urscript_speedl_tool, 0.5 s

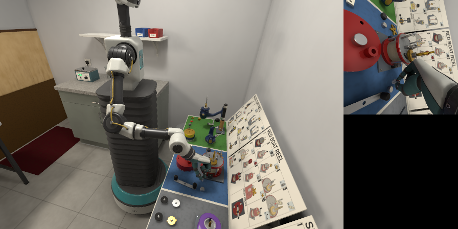R 167 653 526, 21 88 -42, 90 0 43, 0, tips 15 34 124, 16 55 126, 7 44 69, -10 41 61, -21 39 56. Base. Camera 712, 1 51 86, 100 -2 0

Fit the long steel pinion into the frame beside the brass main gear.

speedl(in_tool([0.047, -0.005, -0.159, -0.07, 0.00, -0.15]), a=5)
rq_move(255)
set_thumb([-0.002, -0.002, 0.000])
set_index([0.000, 0.000, 0.000])
set_middle([0.000, 0.000, 0.000])
set_ring([0.000, 0.000, 0.000])
set_little([0.000, 0.000, 0.000])
set_base([0.000, 0.000, 0.000])
